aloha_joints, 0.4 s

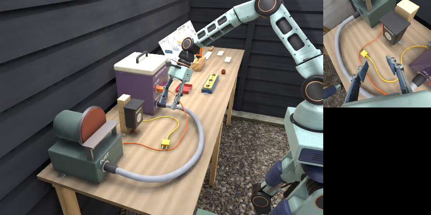R joints 38 42 25 90 19 46 -92, 616 -62 1008, 26 44 -86, 87 -50 1, 65. Torso joints 411. Base. Camera 355 913 1558, 25 -83 -50, -96 -28 -1
[0.655, 0.726, 0.444, 1.579, 0.336, 0.798, -1.607, 0.47, 0.411, 0.000, 0.000, 0.000]

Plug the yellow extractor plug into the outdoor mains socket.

[0.591, 0.840, 0.475, 1.479, 0.226, 0.914, -1.751, 0.47, 0.411, 0.000, 0.000, 0.000]
